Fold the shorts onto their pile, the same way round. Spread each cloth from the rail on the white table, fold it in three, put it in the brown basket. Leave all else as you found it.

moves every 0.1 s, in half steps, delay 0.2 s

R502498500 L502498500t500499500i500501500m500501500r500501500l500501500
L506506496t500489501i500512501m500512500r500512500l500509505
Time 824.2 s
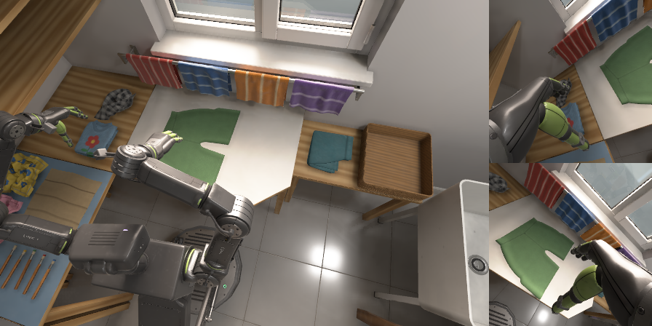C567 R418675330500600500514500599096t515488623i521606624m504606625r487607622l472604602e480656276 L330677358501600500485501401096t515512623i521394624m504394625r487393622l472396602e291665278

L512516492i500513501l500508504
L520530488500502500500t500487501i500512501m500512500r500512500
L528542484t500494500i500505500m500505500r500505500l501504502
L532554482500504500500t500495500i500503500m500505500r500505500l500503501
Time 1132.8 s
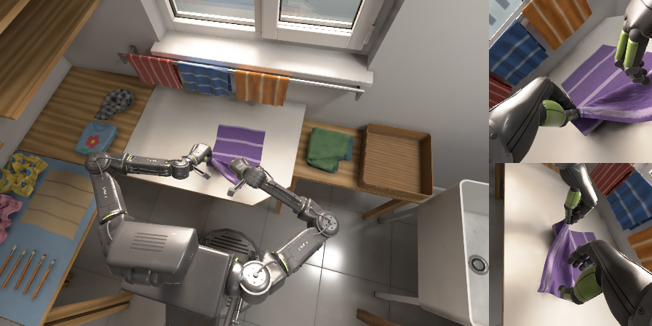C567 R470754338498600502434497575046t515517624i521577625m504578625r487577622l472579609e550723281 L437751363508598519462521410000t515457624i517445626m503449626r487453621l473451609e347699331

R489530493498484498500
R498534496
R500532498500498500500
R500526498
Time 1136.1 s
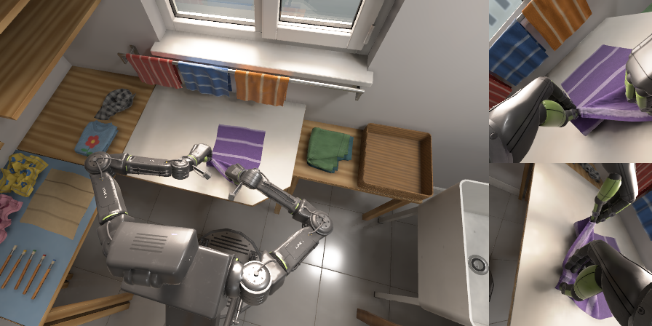C567 R466767337500600500425500566024t514524625i521562625m504562625r487562622l473566609e547729282 L437751363508598519462521410000t515457624i517445626m503449626r487453621l473451609e347699331

R496506500t501507500i500495500m500495500r500495500l500495500
R496506500t500507500i500494500m500495500r500495500l500495500
R498506500t500508500i500494500m500495500r500495500l500494500
R498506500t500508499i500493499m500495499r500494500l500494500
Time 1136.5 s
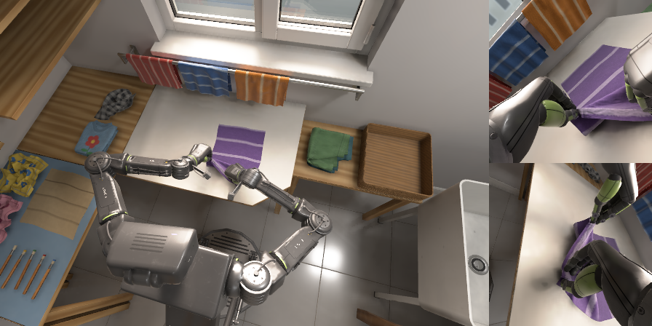C567 R465766337500600500425500566011t515531625i521557626m504556626r487556622l472559609e547729282 L437751363508598519462521410000t515457624i517445626m503449626r487453621l473451609e347699331

Rt501508499i500493499m500494500r500494500l500494500
Rt501504499i500493498r500495500l500494500
R500504498m500494500
R500506498t502516495i499493497m500496497
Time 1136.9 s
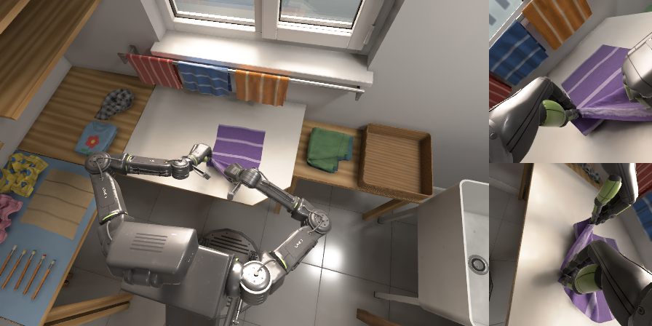C567 R465766338500600500425500566003t514535625i521552626m504552626r487550622l472553610e546729282 L437751363508598519462521410000t515457624i517445626m503449626r487453621l473451609e347699331

Rt503526491i499488495m501495496
Rt504532487i498485494m501494496
Rm501493496
hold
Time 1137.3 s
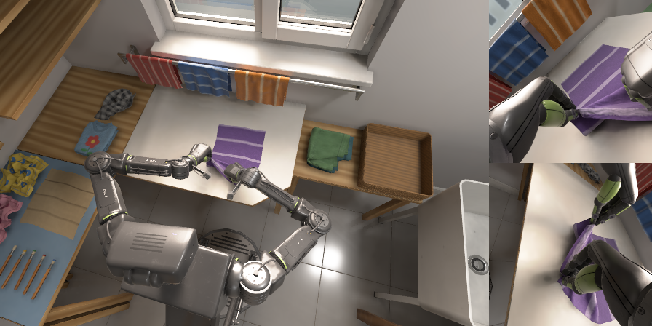C567 R465766338499600500425499566000t515536625i522551626m504551626r487547622l472549610e546729282 L436751363508598519462521410000t515457624i517445626m503449626r487453621l473451609e347699331

Rt504530487i494489495m500491496
hold
R502500498
R506494501500496500500i495489495 L500498498498500500500
R511486505500492500500 L502498498
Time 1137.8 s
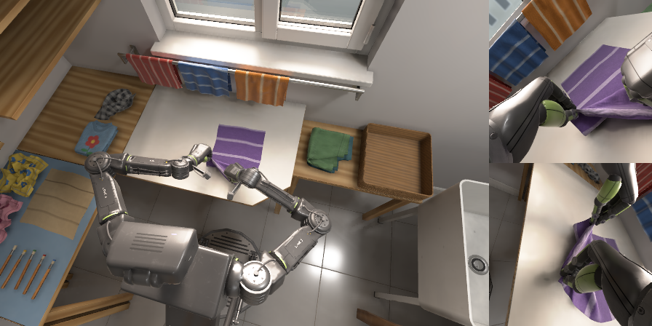C567 R465767338499600500425499566000t513538625i524546624m503551626r487547622l472549610e546729282 L437751363508598519462521410000t515457624i517445626m503449626r487453621l473451609e347699331

R511478507500490500500t505524489 L502498498498500500500
R513472509500488498500 L502498498496500502500
R515468513502488498500
R518466516500486500500 L502496498498500500500
